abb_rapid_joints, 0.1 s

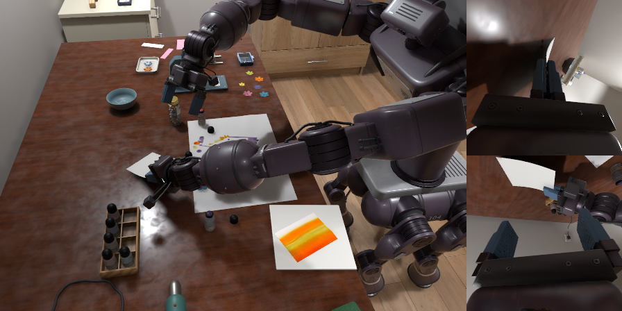R joints 125 52 -83 76 -85 50 7, 896 -38 204, 40 43 -81, -71 70 2, 94. L joints 119 39 -114 47 11 16 8, 995 78 47, 60 -59 -53, 38 -37 85, 2. Torso joints 85. Camera 896 817 803, -13 -71 -69, -99 16 2
T_ROB_R: MoveAbsJ [125.0,52.2,-83.2,75.6,-85.2,50.4,6.5], vmax, fine, tool0;
T_ROB_R: g_MoveTo 93.6;
T_ROB_L: MoveAbsJ [119.4,39.2,-113.9,46.5,11.5,15.7,7.8], vmax, fine, tool0;
T_ROB_L: g_MoveTo 1.7;
Set_torso [84.8];

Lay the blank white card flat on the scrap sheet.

T_ROB_R: MoveAbsJ [125.0,52.2,-83.2,75.6,-85.2,50.3,6.5], vmax, fine, tool0;
T_ROB_R: g_MoveTo 94.0;
T_ROB_L: MoveAbsJ [119.7,39.9,-113.3,47.7,11.5,15.1,7.4], vmax, fine, tool0;
T_ROB_L: g_MoveTo 0.0;
